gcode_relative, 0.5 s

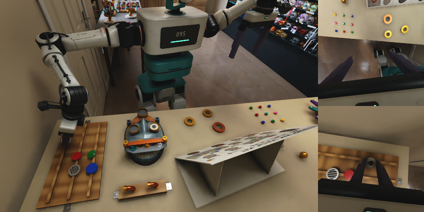R 326 -595 51, -10 -43 -90, -97 22 1, 35. L 330 240 314, 0 0 -100, 0 -100 0, 128. Base. Camera 791 -383 610, -65 29 -70, 38 93 4

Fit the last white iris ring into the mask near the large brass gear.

T1 G91 G1 X24.9 Y93.0 Z42.6 A8.5 B-2.1 C-0.5 S29.2
